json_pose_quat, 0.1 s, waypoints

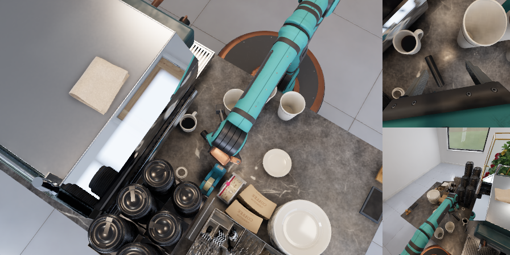R 376 -380 90, -35 6 -94, -22 96 15, 90. Camera 719 -562 1360, -29 6 -96, 20 98 0
{"arm": {"position": [0.376, -0.380, 0.090], "rotation": [0.172, 0.124, -0.976, -0.053], "gripper": 0.090}}

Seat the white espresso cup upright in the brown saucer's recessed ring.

{"arm": {"position": [0.360, -0.407, 0.090], "rotation": [0.230, 0.209, -0.950, 0.013], "gripper": 0.097}}
